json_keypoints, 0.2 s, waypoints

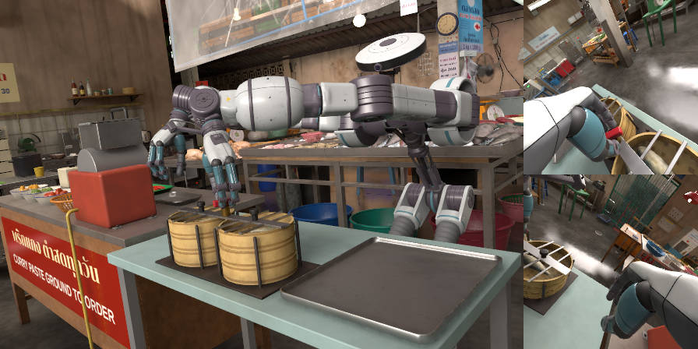R 881 -381 214, 0 0 -100, 100 0 0, 34, tips 21 31 153, 30 85 154, 6 85 154. L 964 -43 173, 0 0 -100, -37 -93 0, 25, tips 22 -34 154, 30 -78 155, 6 -81 155. Base. Camera 1598 749 379, -69 -71 -15, -70 71 -11
{"right": {"points": [881.2, -381.0, 334.1, 853.8, -380.8, 214.2, 907.6, -380.8, 214.0], "thumb": [21.5, 31.0, 153.1], "index": [29.9, 85.1, 154.1], "middle": [5.6, 85.3, 154.4]}, "left": {"points": [963.0, -42.4, 292.8, 955.2, -63.6, 172.8, 971.9, -21.4, 172.9], "thumb": [21.5, -33.6, 153.6], "index": [30.2, -78.2, 155.0], "middle": [5.8, -80.8, 154.5]}, "base": [0.0, 0.0, 0.000]}

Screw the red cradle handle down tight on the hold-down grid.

{"right": {"points": [881.1, -381.2, 334.2, 852.8, -381.5, 214.4, 907.8, -380.8, 214.0], "thumb": [20.7, 30.4, 153.1], "index": [29.9, 85.9, 154.1], "middle": [5.6, 85.2, 154.4]}, "left": {"points": [963.7, -42.9, 292.1, 957.6, -59.7, 172.1, 970.8, -26.2, 172.1], "thumb": [21.5, -38.6, 153.6], "index": [30.2, -72.2, 155.0], "middle": [5.8, -75.8, 154.6]}, "base": [0.4, 0.4, 0.001]}
